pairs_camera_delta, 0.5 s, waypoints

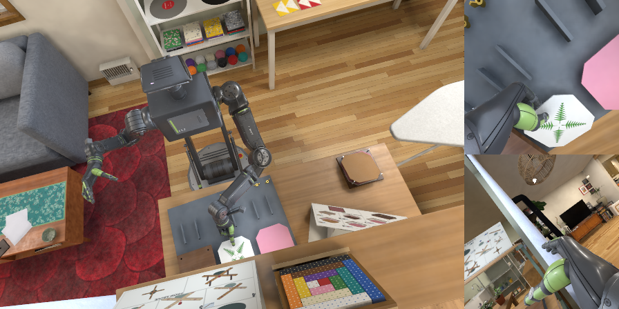R -528 139 1137, 79 54 -27, -59 60 -53, 96, tips 15 -12 123, 21 106 124, 4 106 125, -13 107 122, -28 104 102. L 5 408 1288, 25 96 9, -3 10 -99, 0, tips 15 -39 124, 17 -53 125, 6 -44 66, -9 -40 59, -21 -39 53. Base. Camera 2226, -14 -40 -91

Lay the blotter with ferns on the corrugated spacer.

R: position x=+0 y=+0 z=+0 rotation rx=-0.1 ry=+0.0 rz=+0.0 | L: position x=-8 y=-28 z=-61 rotation rx=+0.2 ry=+0.0 rz=+0.0 thumb thumb_x=+1 thumb_y=-15 thumb_z=-5 index index_x=+2 index_y=+12 index_z=-5 middle middle_x=+0 middle_y=-1 middle_z=-4 ring ring_x=-1 ring_y=-2 ring_z=-2 little little_x=+0 little_y=-1 little_z=-2
